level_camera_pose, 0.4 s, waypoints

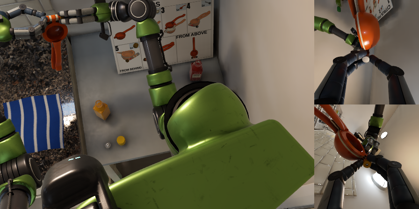R -276 866 578, -91 -27 -32, 42 -71 -56, 9, tips 0 -15 144, 12 9 145, -12 13 147. L -331 846 557, 89 26 38, -39 -3 92, 5, tips 0 13 145, 12 -8 146, -12 -9 145. Base. Camera 1347, 0 94 33, 100 0 0
R431717394409473468542429444009t500500500i500500500m500500500 L417712389589526538461497592005t500500500i500500500m500500500 B500500500

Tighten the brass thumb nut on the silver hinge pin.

R431716394409473468542429444012t500498500i500503500m500503500 L417711389589526538461497592000t500483492i500515493m500517492
